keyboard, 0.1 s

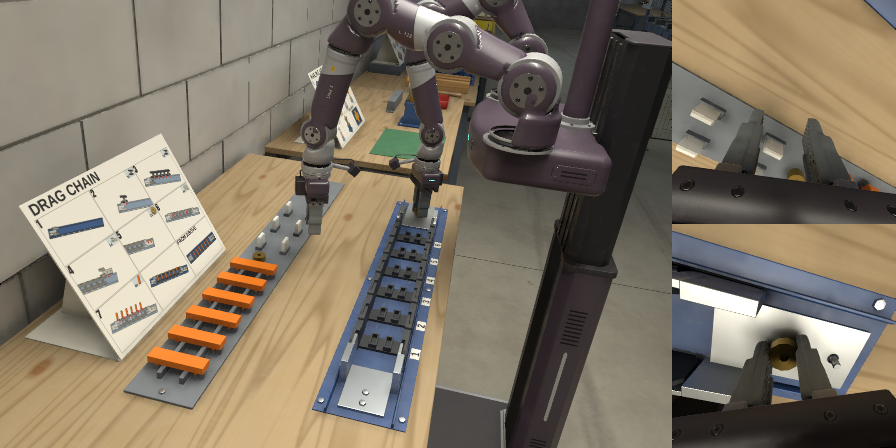R 277 629 1411, 0 100 0, -20 0 98, 27. L -12 575 1171, 0 100 0, 14 0 -99, 42. Base. Camera 656, 3 44 90, 100 -7 0

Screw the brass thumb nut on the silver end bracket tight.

R> x26
